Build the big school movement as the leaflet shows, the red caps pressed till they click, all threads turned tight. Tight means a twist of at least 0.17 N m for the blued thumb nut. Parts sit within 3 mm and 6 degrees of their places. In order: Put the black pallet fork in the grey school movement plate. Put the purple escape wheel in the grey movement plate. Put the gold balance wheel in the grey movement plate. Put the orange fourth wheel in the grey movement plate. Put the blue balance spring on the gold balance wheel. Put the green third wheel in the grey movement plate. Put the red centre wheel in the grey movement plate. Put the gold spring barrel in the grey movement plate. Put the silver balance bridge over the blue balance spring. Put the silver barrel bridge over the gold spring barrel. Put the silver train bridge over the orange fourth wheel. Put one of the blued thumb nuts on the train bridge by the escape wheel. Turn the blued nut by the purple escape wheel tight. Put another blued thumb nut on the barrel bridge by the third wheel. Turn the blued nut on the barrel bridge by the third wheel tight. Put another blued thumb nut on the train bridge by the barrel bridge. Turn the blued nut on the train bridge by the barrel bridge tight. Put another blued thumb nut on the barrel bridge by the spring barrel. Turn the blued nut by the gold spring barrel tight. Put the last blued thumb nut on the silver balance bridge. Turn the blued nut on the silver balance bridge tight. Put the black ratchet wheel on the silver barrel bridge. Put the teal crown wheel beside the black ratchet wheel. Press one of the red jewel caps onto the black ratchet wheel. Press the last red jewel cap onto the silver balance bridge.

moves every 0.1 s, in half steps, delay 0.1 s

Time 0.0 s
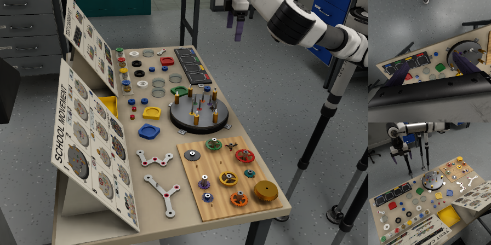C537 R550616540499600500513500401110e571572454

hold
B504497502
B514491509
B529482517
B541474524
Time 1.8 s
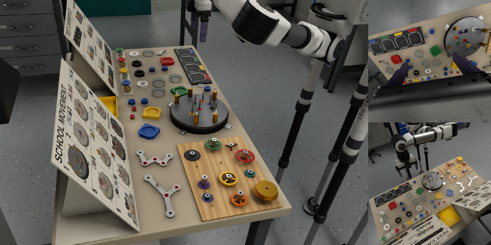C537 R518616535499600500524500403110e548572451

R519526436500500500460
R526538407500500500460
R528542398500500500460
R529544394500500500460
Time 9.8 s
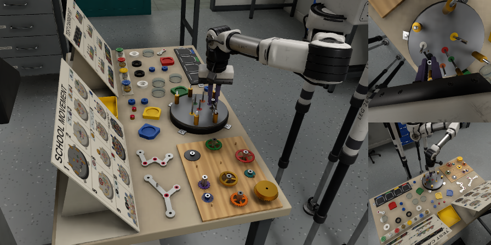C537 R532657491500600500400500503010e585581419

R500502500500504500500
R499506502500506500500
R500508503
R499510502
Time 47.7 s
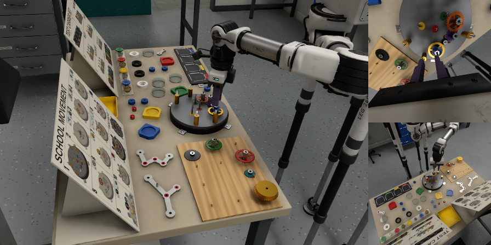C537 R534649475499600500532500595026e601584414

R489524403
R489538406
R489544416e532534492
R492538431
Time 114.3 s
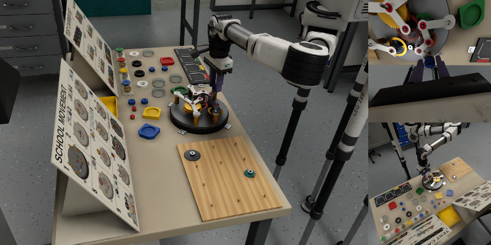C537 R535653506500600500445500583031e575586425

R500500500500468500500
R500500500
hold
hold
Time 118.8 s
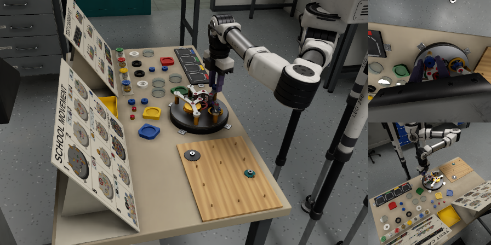C537 R535654506500600500563500423031e574600424

R500500500498376499500
R500500500500376500500e503486500
R500500500500376500500
R500500500500374500500
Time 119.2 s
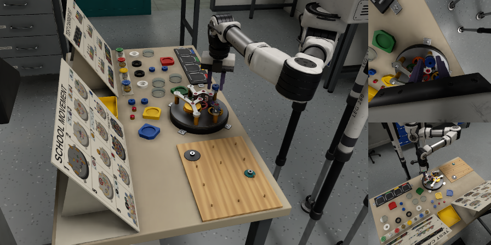C537 R535654506500600499600500497031e574596425

R500500500500374500500
R501500498500376500500
R501500498500376500500
R500500500498376499500
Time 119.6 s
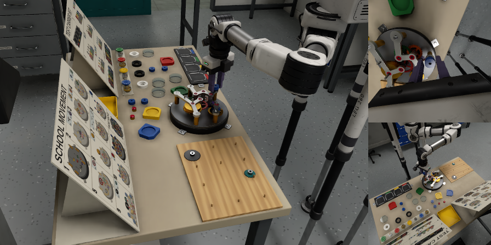C537 R535654505500600500559500580031e575590425

R500500500498376499500
R500500500500376500500
R500500500500374500500e508474503
R500500500500374500500
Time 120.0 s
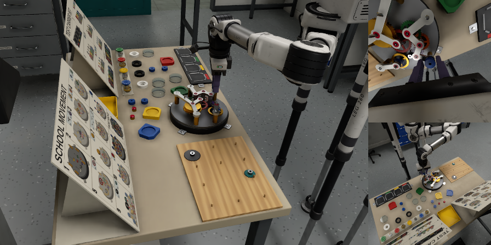C537 R535654506500600500489500599031e576585426

R500500500498376499500
R500498500498402499469
R500498500500446500500
hold
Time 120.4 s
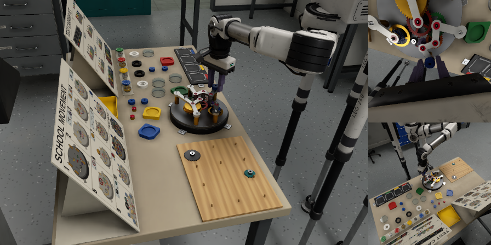C537 R535653506500600500423500564031e577579427

hold
hold
hold
hold
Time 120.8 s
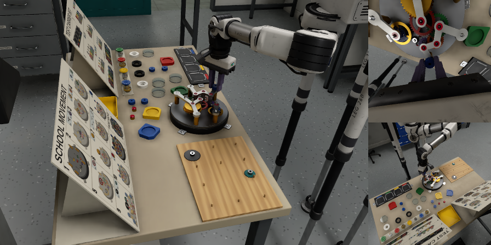C537 R535653506500600500422500563022e577579427

hold
R500500500500526500500e495518496
R500500500500572500500
R500500500500610500500
R500500500500624500500
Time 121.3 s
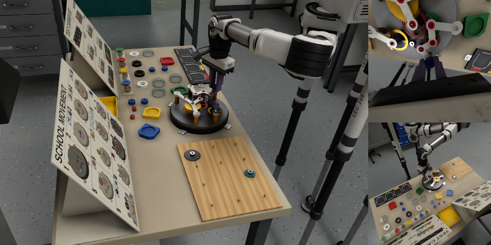C537 R535653506500600500454500589022e576583426

R500500500502626501500
R501500498502626501500
R501500498502626501500
R501502498502626501500
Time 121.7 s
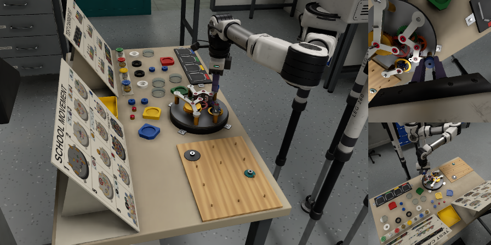C537 R535653506500600499528501596022e575587426

R501500498503626500500
R500500497503624500500e500536493
R500500497500624500500
R500500497500626500500
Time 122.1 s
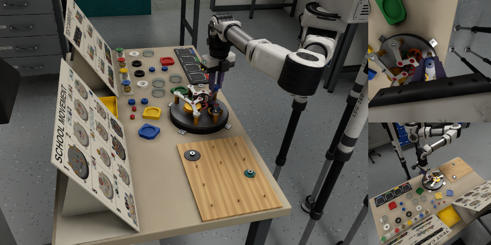C537 R535654506500600500591500541022e575592425

R498500496502626501500
R498502496502626501500
R498502496502626501500
R498502496502626501500
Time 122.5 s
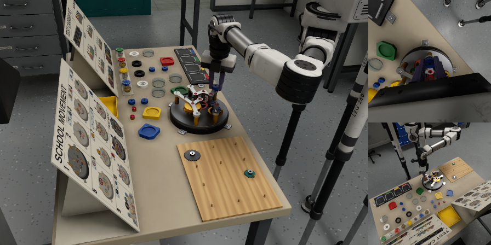C537 R535654506500600500590500457022e574597424

R495502496502624501500e500524500
R495500496500624503500
R495500496500626503500
R494500498500626503500
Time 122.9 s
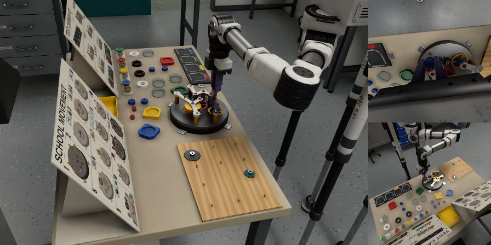C537 R536654506501600500526500404022e574602424

R496500499503626502500
R496500499503624502500
R494500501503600502500
R494500501502554501500
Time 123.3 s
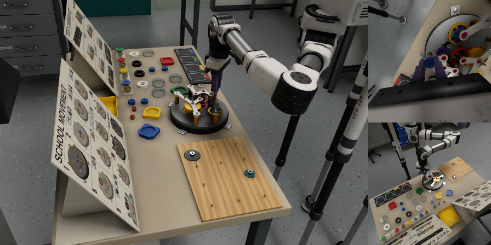C537 R536654505501600499444500417022e573605424

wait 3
R496500502502498501510
R496500502502498501509
hold
hold
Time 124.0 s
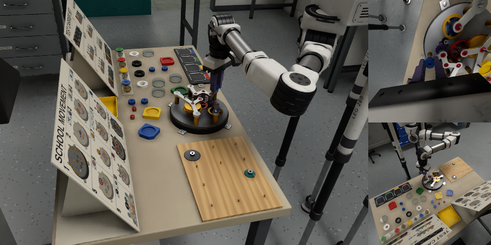C537 R536654505501600499433500426022e573606425

hold
hold
R500500500502474501500
R500500500500430500500
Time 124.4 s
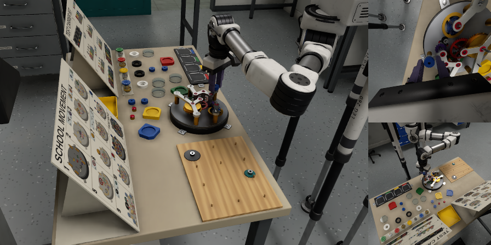C537 R535654506500600500434500425031e573606425

R500500500500392500500
R500500500498378499500
R500500500498376499500
R500500500500374500500
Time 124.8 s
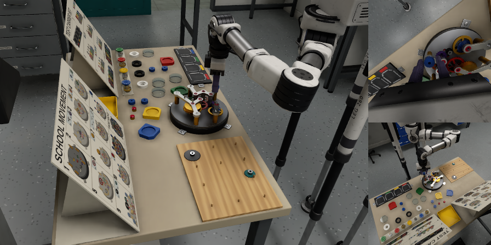C537 R535654506500600500510500401031e574601424

R500500500500374500500e506482499
R501500498500376500500
R498500499498376499500
R498500499498376499500
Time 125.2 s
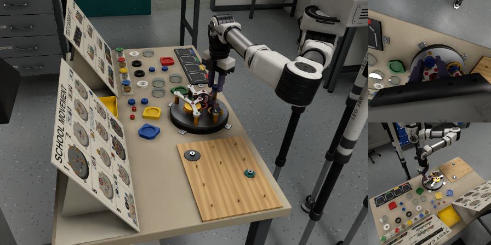C537 R535654506500600500582500443031e575597424

R500500500500376500500e504476501
R501500498500374500500
R500500500500374500500
R500500500500376500500
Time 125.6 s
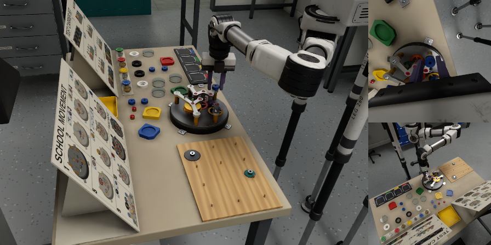C537 R535654506500600500597500525031e575591425

R500500500500376500500e505474504
R500500500498376499500
R500500500498376499500
R500500500500376500500
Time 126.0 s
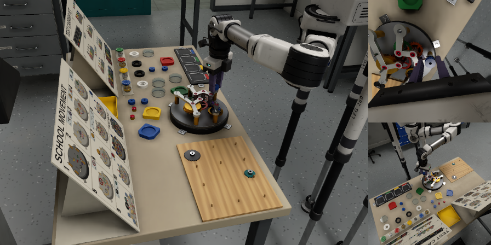C537 R535654506500600499554500584031e576587426

R501500498500374500500
R500500500500374500500e506472505
R500500500498376499500
R500500500498376499500e500494503
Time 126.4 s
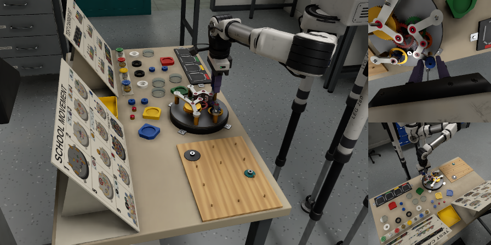C537 R535654506500600500461500592031e577579427

R500500500500402500469e500512497
R499500502500446500500
hold
hold
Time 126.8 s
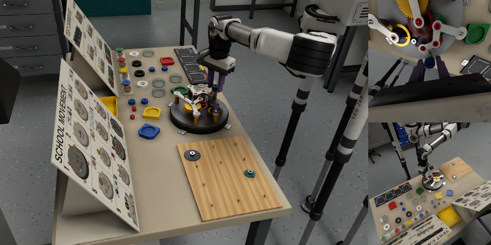C537 R535654506500600500425500566031e577580427

hold
R500500500
R500500500502526501500
R500500500502572501500
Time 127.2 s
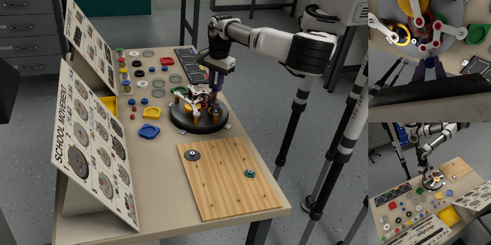C537 R535654506500600500429500570022e577581427

R500500500502610501500
R500500500502624501500
R500500500502626501500e496538492
R500500500502626501500
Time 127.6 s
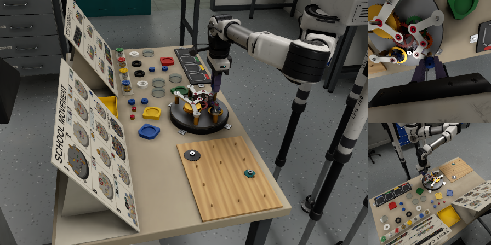C537 R535654506500600499489501599022e576585426

R501500498503626500500
R501500498503626500500
R501500498503626500500
R500500497503626500500
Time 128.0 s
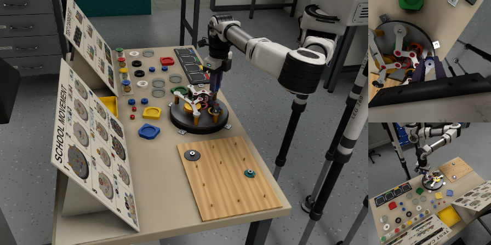C537 R535654506500600499569501573022e575591425

R500500497503624500500
R500500497502624501500e501532496
R498500496502626501500
R498500496502626501500
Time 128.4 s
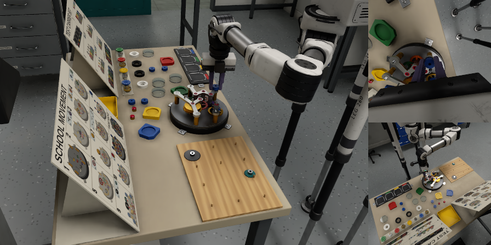C537 R535654506500600500600500495022e574597425

R498500496502626501500
R497500498502624501500
R495500496502624501500
R495500496500626503500
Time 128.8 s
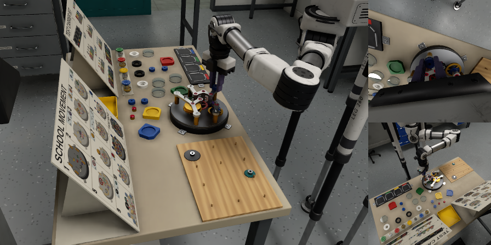C537 R536654506501600500552500415022e574603424

R494500498500626503500
R494500498502626504500
R496500499503626502500
R496500499503626502500
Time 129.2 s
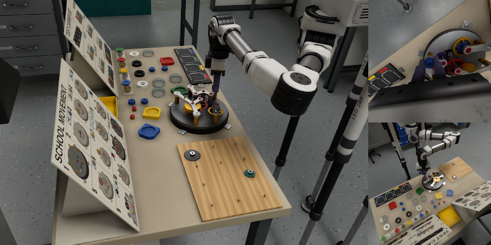C537 R536654506500600500479500402022e573606424

R494500501502600501500
R494500501502554501500
hold
hold
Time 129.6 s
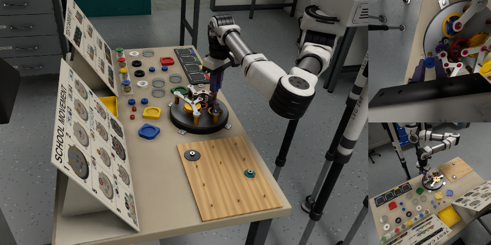C537 R535654506501600500432500427023e573608425

hold
R497500500502504501510
R497500500502502501508
hold
hold
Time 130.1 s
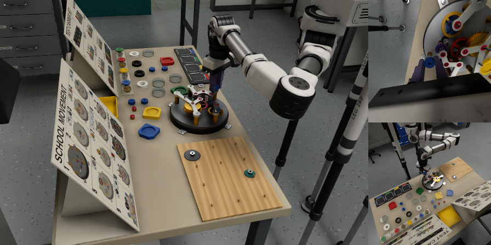C537 R535654506500600500431500428030e573609425

hold
hold
R497488500500500500506
R496470499
R483464499500492500500
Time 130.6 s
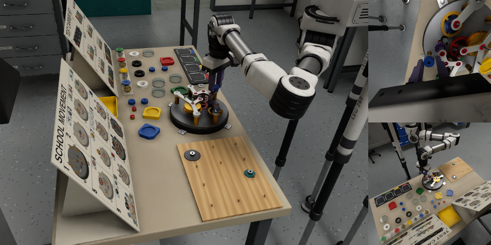C537 R535651506500600500431500428031e573607425

R463472502500476500500
R438486502500452500500e468486518
R415496503498424499500e460486525
R403502501498406499500e455486529
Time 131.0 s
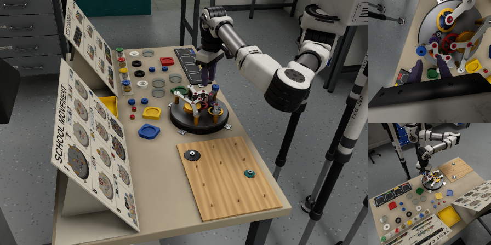C537 R526647506500600501448501414037e569605427

R402506503497396500500e457484530
R408500502499392502500
R415506503499392502500
R415506503499392502500
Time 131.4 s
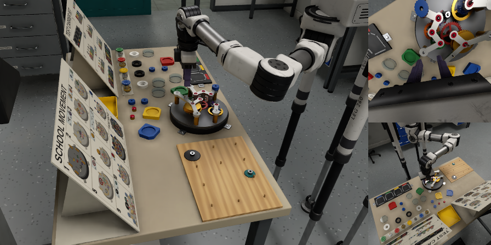C537 R507648506501600500517500402037e560601433

R418518502499392502500
R420530502499392502500
R423542501499392502500
R423552501500396500500e463524535
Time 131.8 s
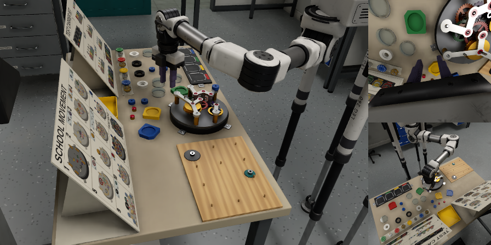C537 R491652506500600500580500439037e553599439

R419556501499400502500e465528536
R424554500499416502500e466526537
R436546501499438502500e470524535
R456530501500462503500
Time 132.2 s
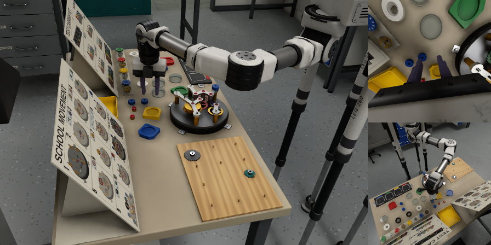C537 R476662506501600500600499499037e545604447

hold
R496504499
hold
R500500500500500500500
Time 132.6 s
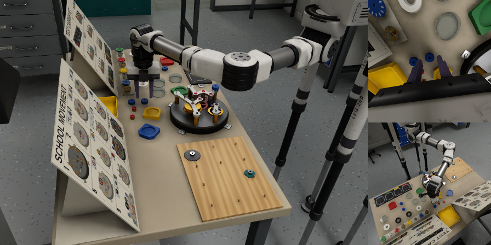C537 R472665506500600500599500510037e543606450

R500502500
R500508500
R500518500
R500526500
R500528500
